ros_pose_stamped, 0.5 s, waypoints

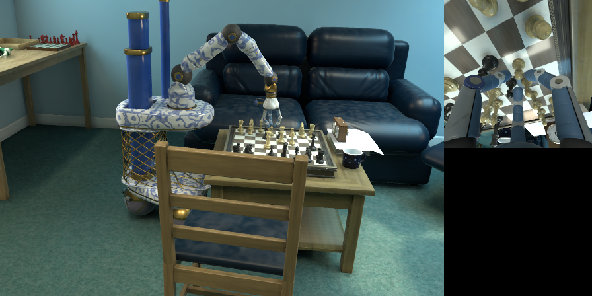R 547 59 118, 9 -3 -100, 80 60 5, 28, tips 0 -22 147, 19 11 147, -19 11 147. Base. Camera 470 -2176 839, -8 93 -36, 99 10 3
pose: {position: {x: 0.5469, y: 0.0594, z: 0.1181}, orientation: {x: 0.448, y: 0.893, z: 0.006, w: 0.047}}
gripper: {position: 0.0279}
thumb: {thumb_x: 0.0000, thumb_y: -0.0219, thumb_z: 0.1467}
index: {index_x: 0.0192, index_y: 0.0108, index_z: 0.1465}
middle: {middle_x: -0.0190, middle_y: 0.0110, middle_z: 0.1466}
base: {forward: 0.0000, left: 0.0000, turn_left: 0.000}

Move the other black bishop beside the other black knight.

pose: {position: {x: 0.5218, y: 0.0081, z: 0.1562}, orientation: {x: 0.380, y: 0.925, z: -0.001, w: 0.001}}
gripper: {position: 0.0285}
thumb: {thumb_x: 0.0000, thumb_y: -0.0215, thumb_z: 0.1466}
index: {index_x: 0.0181, index_y: 0.0104, index_z: 0.1465}
middle: {middle_x: -0.0180, middle_y: 0.0106, middle_z: 0.1466}
base: {forward: 0.0002, left: 0.0001, turn_left: -0.001}
